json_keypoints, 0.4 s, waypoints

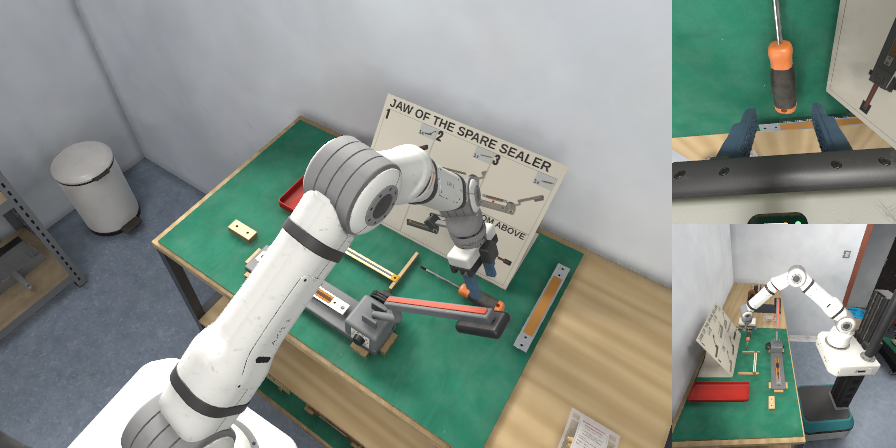R 643 -220 87, -3 -43 -90, 100 -7 0, 56. Base. Camera 31 -288 978, 51 36 -78, 55 -84 -3
{"arm": {"points": [647.5, -168.6, 195.2, 605.4, -217.4, 87.1, 681.5, -223.0, 86.9]}, "base": [0.0, 0.0, 0.000]}

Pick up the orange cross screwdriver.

{"arm": {"points": [646.2, -196.3, 132.8, 604.1, -245.1, 24.6, 680.1, -250.7, 24.4]}}
